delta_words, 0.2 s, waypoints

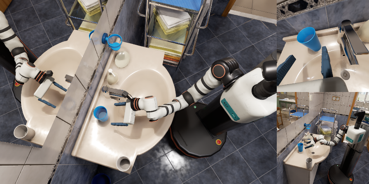R -117 1024 299, -84 53 10, 12 0 99, 96. Camera 1984, 0 94 35, 100 0 0

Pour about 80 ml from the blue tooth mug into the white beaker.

R left 14 down 4 ccw 2 tipleft 2
